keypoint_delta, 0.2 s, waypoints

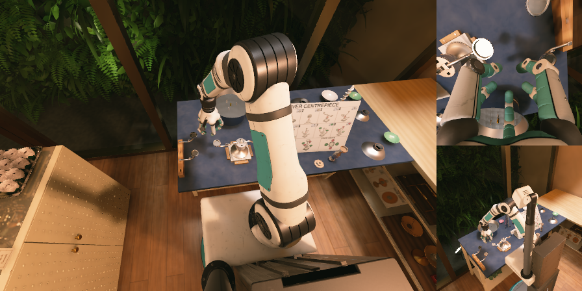R -42 719 547, 1 100 -1, -35 1 94, 52, tips 0 -34 147, 32 -11 147, 20 28 147, -20 27 146, -32 -11 147. Base. Camera 896, 0 85 52, 100 0 0

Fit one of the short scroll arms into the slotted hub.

R416530509498501497498499507t500500500i501500500m501500500r500500500l500500500 B500500500
